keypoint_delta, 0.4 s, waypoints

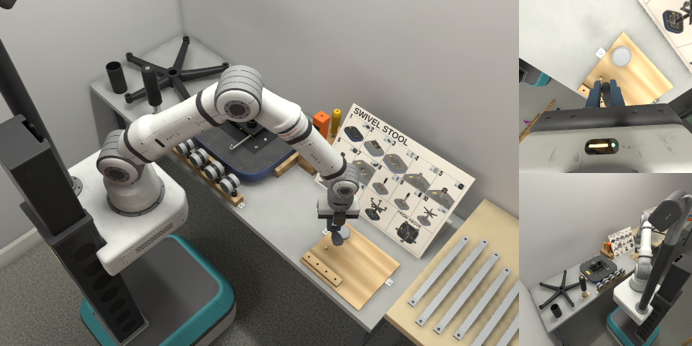R 219 1179 729, 0 100 -1, 100 0 0, 17. Base. Camera 1965, 0 79 62, 100 0 0

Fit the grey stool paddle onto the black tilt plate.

R396466610516500511478501492 B500500500
